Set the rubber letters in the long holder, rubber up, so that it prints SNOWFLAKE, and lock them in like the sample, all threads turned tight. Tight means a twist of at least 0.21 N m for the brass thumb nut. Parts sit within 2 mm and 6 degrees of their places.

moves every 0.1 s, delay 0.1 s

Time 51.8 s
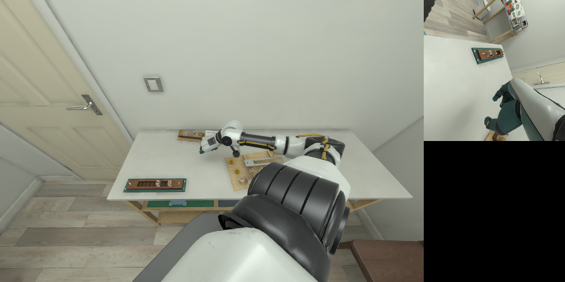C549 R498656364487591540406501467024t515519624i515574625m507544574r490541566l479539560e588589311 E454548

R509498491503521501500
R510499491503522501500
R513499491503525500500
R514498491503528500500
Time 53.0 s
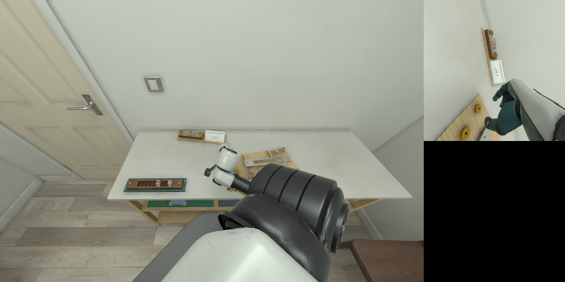C549 R527655352543589517464500593024t515519624i515574625m507544574r490541566l479539560e579621273 E454548

R546503492499558506500
R544503492501552507500
R539503493502546506500
R535505493503540506500
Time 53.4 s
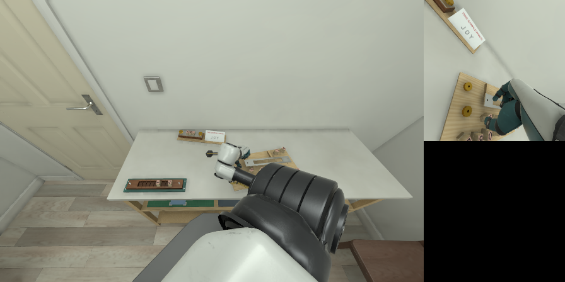C549 R546657347532593485543500590024t515519624i515574625m507544574r490541566l479539560e584614283 E454548

R530506494503534505500
R526508494503528504500
R520510495503523504500
R514511497502516503500
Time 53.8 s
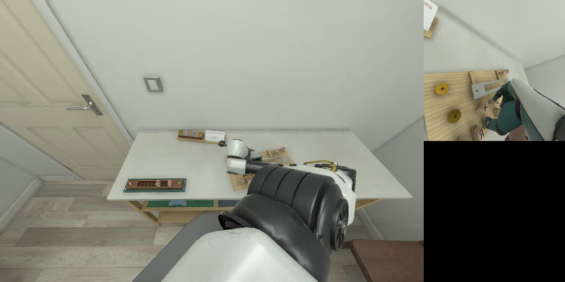C549 R555660345520596480572500570024t515519624i515574625m507544574r490541566l479539560e593599293 E454548

R507511498501510501500
R502507499
hold
hold
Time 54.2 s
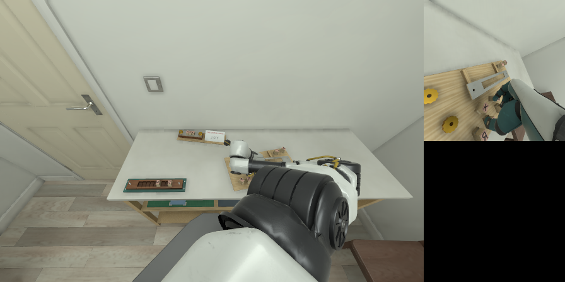C549 R558664344516596479580500560024t515519624i515574625m507544574r490541566l479539560e595595295 E454548

hold
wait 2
R498499501
hold
hold
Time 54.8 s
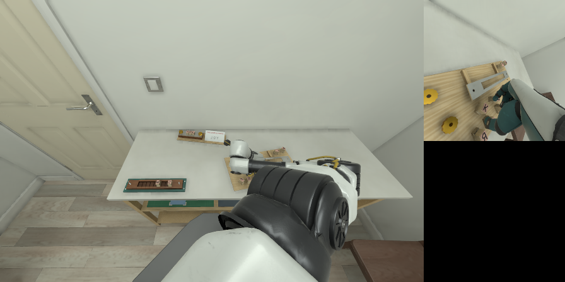C549 R558664344516596479580500560024t515519624i515574625m507544574r490541566l479539560e595596295 E454548

R498499500
hold
hold
hold
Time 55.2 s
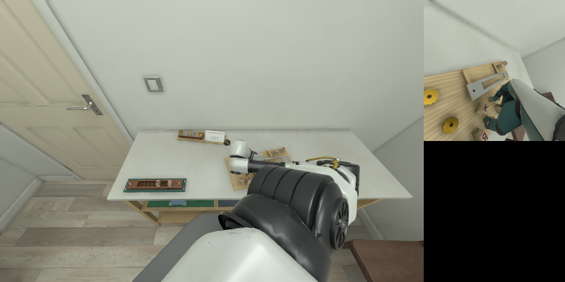C549 R558664344516596479580500560024t515519624i515574625m507544574r490541566l479539560e595596295 E454548

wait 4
R499504501501500501500t500506500i500496500
R498509501
R498513501t500506500i500496500
R498514500t500505500i500496500
R499511500t500504500
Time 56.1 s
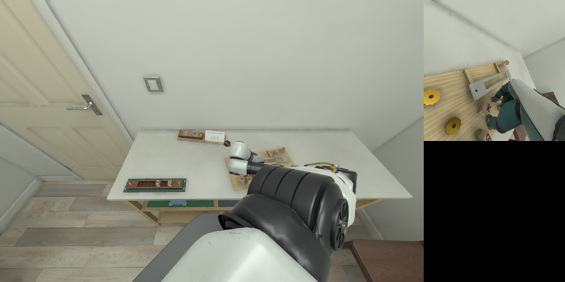C549 R558667345515597479580501560017t515525624i515570625m507544574r490541566l479539560e593601291 E454548

R499507499t500504500i500496500
Rt500504500i500496500
Rt500504500i500496500
R498499500t500505500i500496500
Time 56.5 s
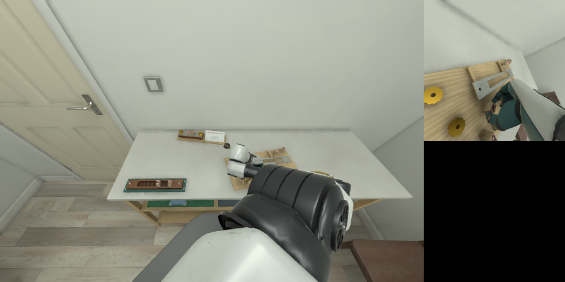C549 R558671345515597480580500560009t515530624i515566625m507544574r490541566l479539560e590606287 E454548

Rt500503499i500498499
Rt501507498i501494498m500500498r500500498l500500498
R499497500t501511496i502490497m500500497r500500497
R499485500i502490497m500500497r500500497l501500497
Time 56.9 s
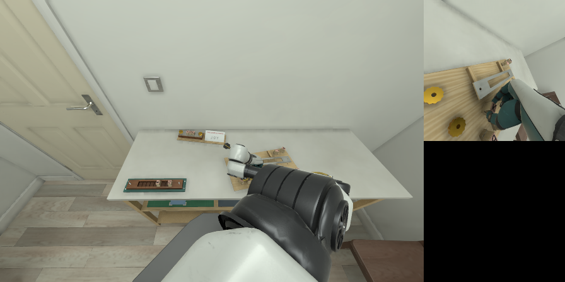C549 R558671345515597480580500560007t515532624i515565625m507544573r490541565l479539559e590606287 E454548

R498473501500499500500i501489497m500500497r500500497
R491468503500494499500i501489497m500500497r500500497l501501497
R483472505500487500500m500500497r500500497
R473480508500480500500m500500497r500500497l500500498
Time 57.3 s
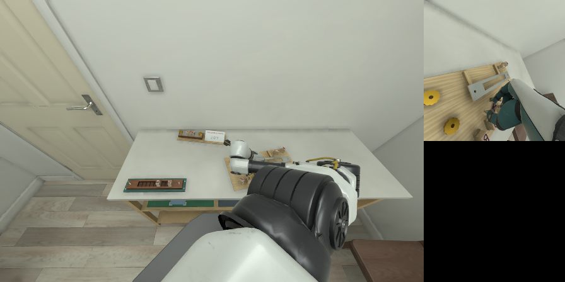C549 R557663345516597480578500562007t515532624i515564625m507544570r490540561l479539556e595595296 E454548

R466487510500474500500m500500497r500501497l500500498
R457493510500469500500
R451494511500462499500m500500497r500501498l500501498
R444495512501455499500
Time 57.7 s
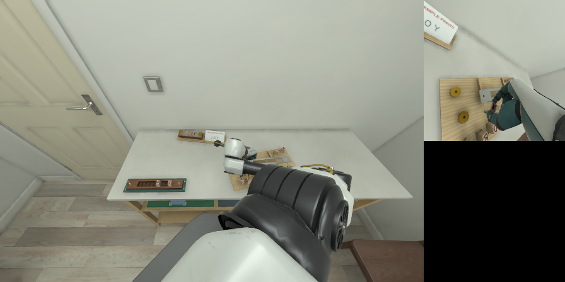C549 R546658349521597486554501584007t515532624i515564625m507544566r490541558l479540553e589606290 E454548

R438495512501450500500
R434495509501447500500m500501499r500501499l500501499
R432496506501445500500
R432497503501445501500
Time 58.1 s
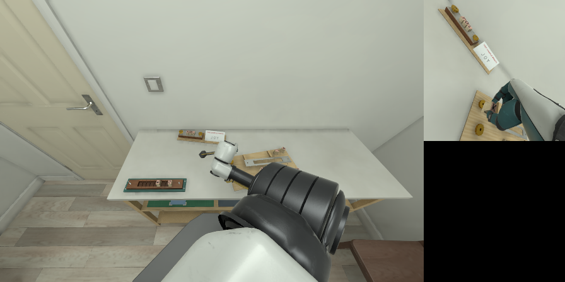C549 R524656354526597501494501600007t515532624i515564625m507544564r490542557l478541552e575622280 E454548

R433497501501445501500
R433497498501445501500
R433498495500444501500
R433499491500445501500
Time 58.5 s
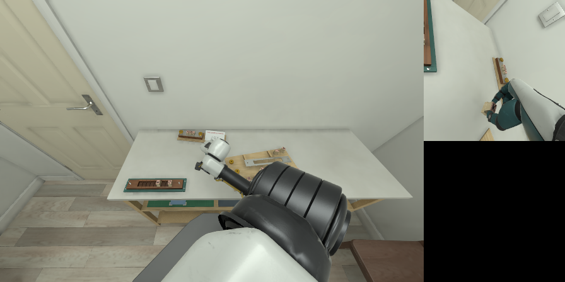C549 R498655355519596518429501570007t515532624i515564625m507545563r490542556l478541551e564628278 E454548

R433499489500445501500
R435499486500446501500
R436499484499446501500
R436500481499447501500
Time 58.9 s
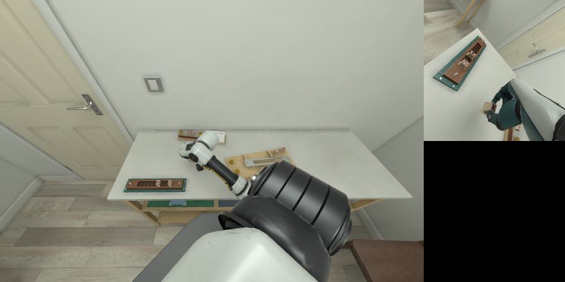C549 R473655351503596527400501505007t515532624i515564625m507545563r490542556l478541551e548631285 E454548

R436500478499447501500
R438501475499448501500
R438501473499448501500
R441501472500451500500
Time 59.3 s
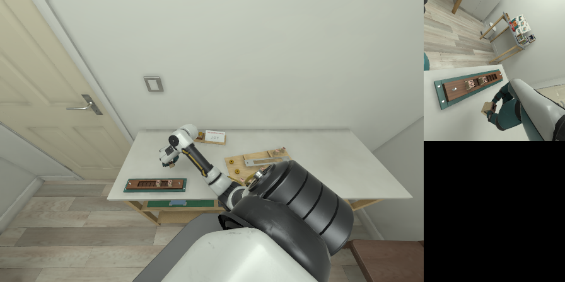C549 R446656341483597520426501433007t515532624i515564625m507545563r490542556l478541551e513628292 E454548

R442501471500453500500
R448503472500457500500
R455504473500462500500
R467505478500471500500
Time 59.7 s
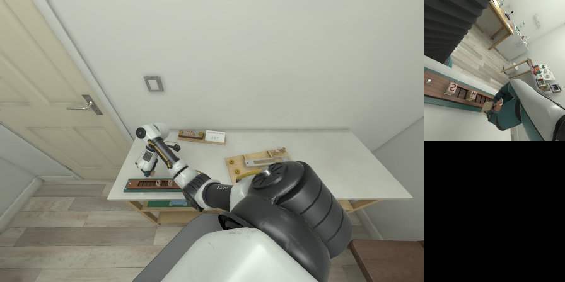C549 R425658330475597506478500402007t515532624i515564625m507545563r490542556l478541551e487615293 E454548

R479506484500481500500
R490506492500490500500
hold
hold
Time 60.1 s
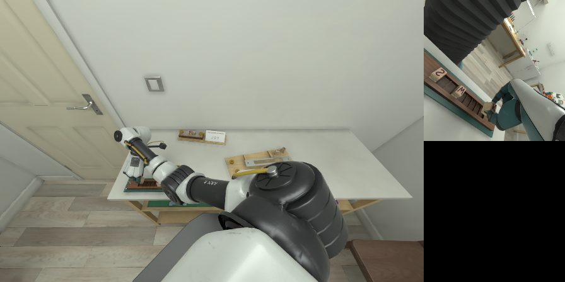C549 R417660325474597499502500400007t515532624i515564625m507545563r490542556l478541551e480608294 E454548

hold
hold
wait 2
R501498497
hold
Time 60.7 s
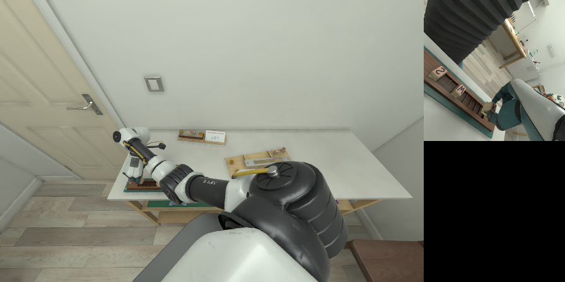C549 R417661325474597499502500400007t515532624i515564625m507545563r490542556l478541551e479608294 E454548

hold
hold
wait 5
R501505500
R502512501499500500500
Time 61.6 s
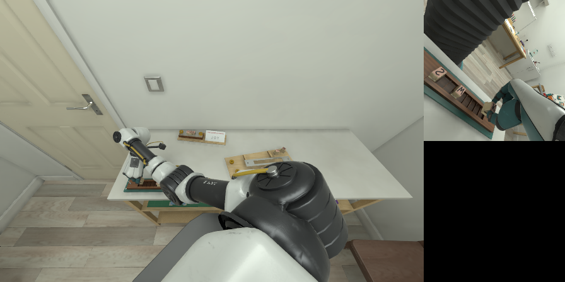C549 R417661325474597499502500400007t515532624i515564625m507545563r490542556l478541551e480608294 E454548

R502514501
R501511500499500500500
R500506499
hold
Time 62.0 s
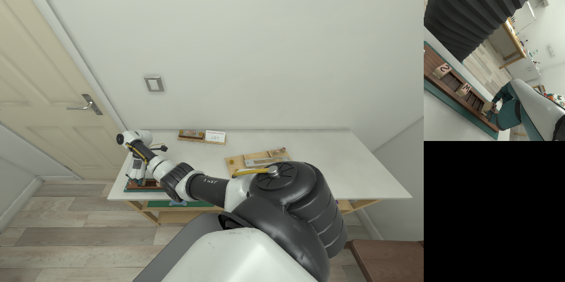C549 R418666325474597498502498400007t515532624i515564625m507545563r490542556l478541551e480607295 E454548

hold
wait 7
R499498498500501499500
R499500498
R499501499499501499500
